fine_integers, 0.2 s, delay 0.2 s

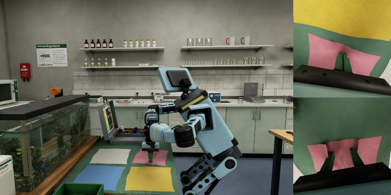R 391 140 16, 0 1 -100, -100 2 0, 48. L 396 320 13, 1 0 -100, 100 -1 1, 2. Base. Camera 313 1511 579, 9 -99 -12, -100 -9 -1
39057,14042,1556,-21987,22336,120,4763,39564,31995,1315,22319,22015,94,185,0,0,0

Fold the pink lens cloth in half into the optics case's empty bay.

39022,14024,3291,-21991,22339,144,4357,39583,32004,1117,22305,21992,111,69,-2,-12,0
